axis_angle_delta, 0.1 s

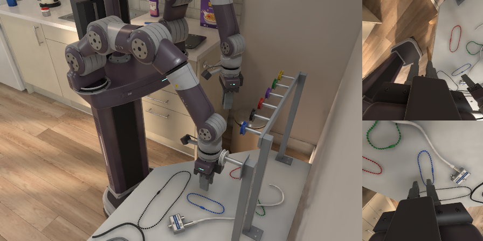R 529 -83 881, -1 -1 -100, 31 -95 0, 22. L 386 167 1002, 0 0 -100, 81 -59 0, 22. Base. Camera 916 -533 1567, -60 53 -60, 67 74 -1

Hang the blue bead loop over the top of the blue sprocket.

right position: 1.0 0.6 -1.0; rotation: 0.37 -0.93 0.06 0.8
left position: 0.0 0.0 0.0
base: 0.0 0.0 0.0
